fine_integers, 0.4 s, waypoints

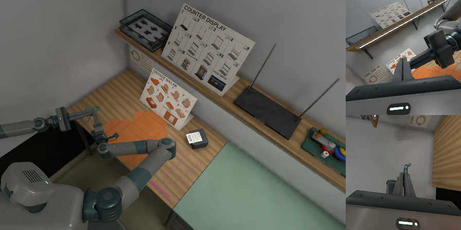R 632 -57 1142, 93 37 0, -1 0 -100, 5. L 610 -37 1179, 37 -93 1, -85 -34 -39, 2. Base. Camera -154 -392 2308, 57 -10 -82, -1 -99 11
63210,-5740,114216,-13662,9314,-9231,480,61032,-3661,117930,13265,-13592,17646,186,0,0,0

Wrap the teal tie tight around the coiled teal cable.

63218,-5723,114189,-13668,9305,-9242,0,62689,-3061,117371,14426,-10998,15648,531,-11,-8,-2
